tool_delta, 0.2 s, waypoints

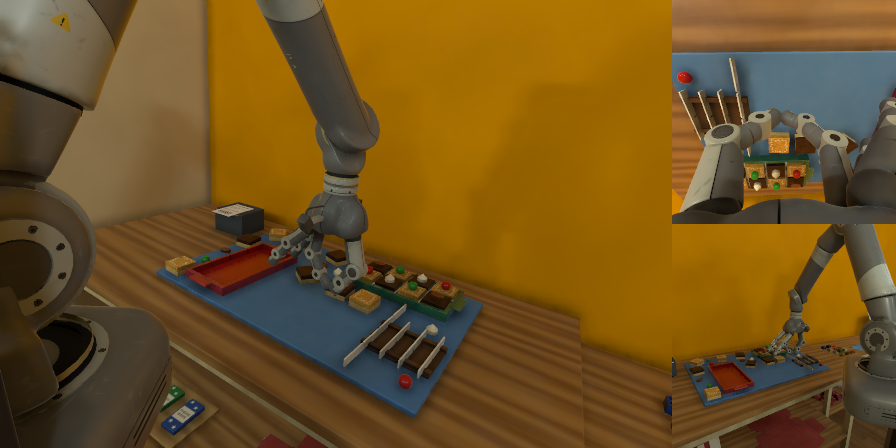R 16 318 610, -2 100 1, -79 -3 61, 0, tips 0 -15 174, 30 122 159, 0 5 174, -30 122 159. Base. Camera 437, 3 32 95, 100 -9 0

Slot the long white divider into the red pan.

R485478508500500499500t500497502i500503498m500508504r500503498 B500500500
